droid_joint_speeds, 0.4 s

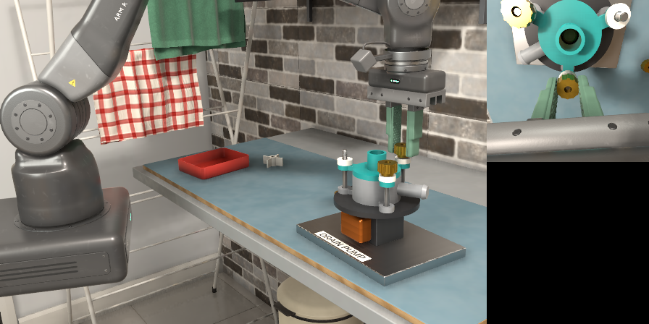R joints 11 45 67 0 68 143, 623 -171 166, 0 0 -100, -45 89 0, 24. Torso joints 433. Camera 257 -953 408, 13 95 -29, 99 -16 -6

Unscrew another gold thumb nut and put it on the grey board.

[0.00, -0.01, 0.01, 0.00, -0.02, -2.08, 1.00, 0.000]
